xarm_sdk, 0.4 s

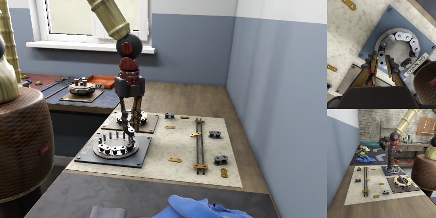R 528 30 878, 0 0 -100, -77 -64 0, 22. Base. Camera 749 -735 1261, -13 92 -37, 99 15 4
arm.set_servo_cartesian([528.4, 29.8, 877.9, 179.8, -0.1, -50.5])
arm.set_gripper_position(144)
base.move(0.0, 0.0, 0.0)

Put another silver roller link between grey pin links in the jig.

arm.set_servo_cartesian([528.6, 29.3, 864.5, 179.9, -0.1, -50.4])
arm.set_gripper_position(0)
